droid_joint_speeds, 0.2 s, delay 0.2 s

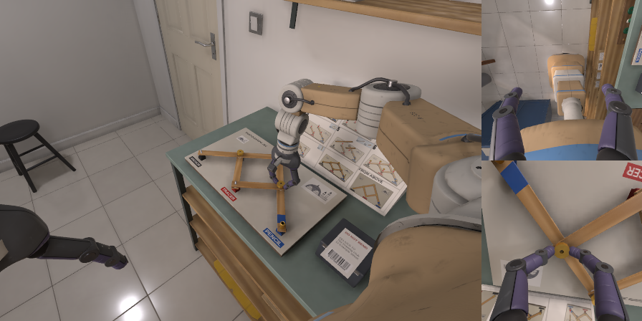R joints 70 56 -81 65 -78 -7 88, 396 -496 66, 0 0 -100, 99 17 0, 20, tips 0 -19 145, 0 18 146. L joints 127 2 -90 105 -81 36 -74, 284 48 350, -1 0 -100, 0 -100 0, 126, tips 0 75 146, 0 -74 147. Torso joints 586. Base. Head -40 42. Camera 81 -57 642, 57 -48 -67, -64 -77 0

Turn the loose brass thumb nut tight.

[-0.06, -0.02, 0.11, -0.06, -0.04, -0.04, 2.11, 0.96, 0.000, 0.000, 0.000, 0.000, 0.000, 0.000, 0.00, 0.00, 0.00, 0.00, 0.00, 0.00, 0.00, 0.00, 0.000, 0.000, 0.000, 0.000, 0.000, 0.000, 0.001, 0.000, 0.000, 0.00, 0.00, 0.00]
